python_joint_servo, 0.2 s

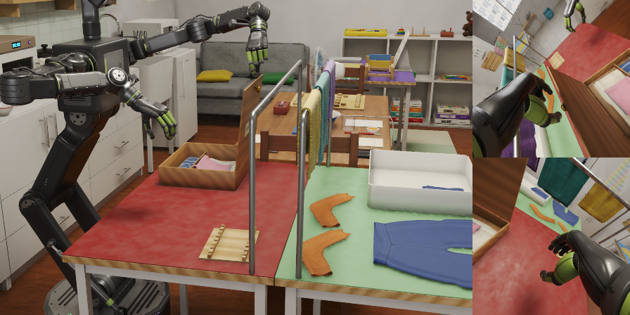R joints 73 92 -75 143 -126 57 -116, 378 -280 1034, 13 13 -98, 99 1 13, 50, tips 15 14 124, 21 79 125, 4 79 125, -12 80 122, -27 82 109. L joints 107 17 -91 42 129 -82 -66, 608 87 1189, 13 0 -99, 1 100 0, 28, tips 15 -17 124, 15 -77 125, 6 -43 75, -10 -40 66, -21 -39 60. Torso joints 459. Base. Camera 1034 -1984 1527, -22 93 -30, 97 23 -1
right.servo_j([1.267, 1.604, -1.305, 2.493, -2.200, 0.990, -2.026])
right.gripper.move(0.050)
right.move_thumb(0.015, 0.014, 0.124)
right.move_index(0.021, 0.079, 0.125)
right.move_middle(0.004, 0.079, 0.125)
right.move_ring(-0.012, 0.080, 0.122)
right.move_little(-0.027, 0.082, 0.109)
left.servo_j([1.869, 0.300, -1.592, 0.727, 2.245, -1.437, -1.151])
left.gripper.move(0.028)
left.move_thumb(0.015, -0.017, 0.124)
left.move_index(0.015, -0.077, 0.125)
left.move_middle(0.006, -0.043, 0.075)
left.move_ring(-0.010, -0.040, 0.066)
left.move_little(-0.021, -0.039, 0.060)
torso.move(0.459)
base.move(0.000, 0.000, 0.000)

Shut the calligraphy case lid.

right.servo_j([1.267, 1.604, -1.304, 2.497, -2.201, 0.991, -2.024])
right.gripper.move(0.051)
left.servo_j([1.870, 0.306, -1.593, 0.738, 2.245, -1.434, -1.148])
left.move_ring(-0.010, -0.040, 0.067)
left.move_little(-0.021, -0.039, 0.059)
base.move(0.001, 0.000, 0.000)
